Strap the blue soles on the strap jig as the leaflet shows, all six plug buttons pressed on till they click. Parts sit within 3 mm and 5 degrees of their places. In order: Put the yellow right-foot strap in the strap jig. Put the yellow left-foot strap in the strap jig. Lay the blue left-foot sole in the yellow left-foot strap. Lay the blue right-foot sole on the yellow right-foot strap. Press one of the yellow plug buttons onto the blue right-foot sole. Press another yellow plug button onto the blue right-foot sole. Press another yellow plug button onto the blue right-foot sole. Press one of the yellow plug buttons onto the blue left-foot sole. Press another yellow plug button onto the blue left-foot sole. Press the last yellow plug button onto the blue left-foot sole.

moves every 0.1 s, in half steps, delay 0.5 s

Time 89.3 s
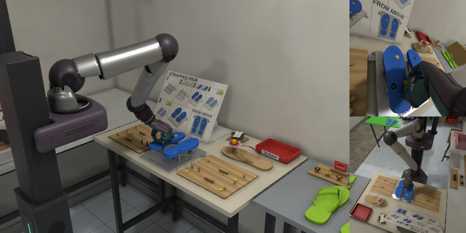C523 R482691620500600501600500507002t518533606i519555608m507544565r490542558l478541553e489571571

R501498498
R501502498
R499504497
R499506497
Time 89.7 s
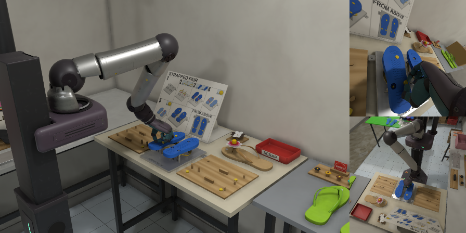C523 R482691620500600501600500507002t518533606i519555609m507544565r490542558l478541553e489571571

R498506499
hold
hold
hold
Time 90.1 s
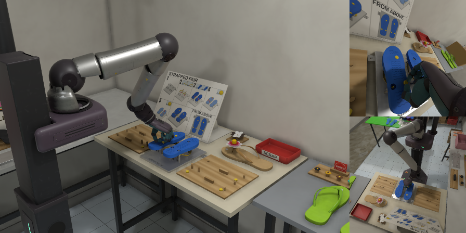C523 R482691620500600501600500507002t518533606i519555608m507544565r490542558l478541553e489571571

hold
hold
R499500497
R499494497
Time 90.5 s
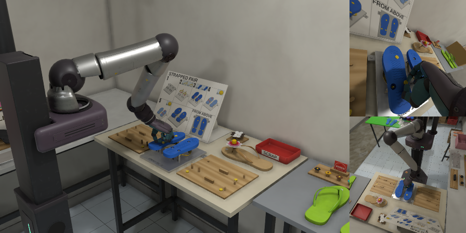C523 R482691620500600501600500507002t518532606i519555608m507544565r490542558l478541553e489571571

R498494496
R496494495
hold
R497498498
